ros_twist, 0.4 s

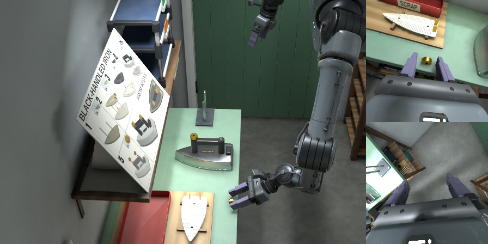R 245 -370 1021, 27 0 -96, -47 -87 -13, 94. L 333 341 826, 85 8 -52, 9 -100 0, 48. Base. Camera 325 1468 2178, 11 -74 -66, -99 -9 -6

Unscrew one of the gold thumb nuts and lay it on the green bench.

right_twist: {linear: {x: 0.000, y: 0.000, z: 0.000}, angular: {x: 0.00, y: 0.00, z: 0.00}}
right_gripper: {position: 0.094}
left_twist: {linear: {x: 0.009, y: -0.001, z: -0.010}, angular: {x: 0.00, y: 0.00, z: 0.01}}
left_gripper: {position: 0.048}
cmd_vel: {linear: {x: 0.000, y: 0.000}, angular: {z: 0.000}}
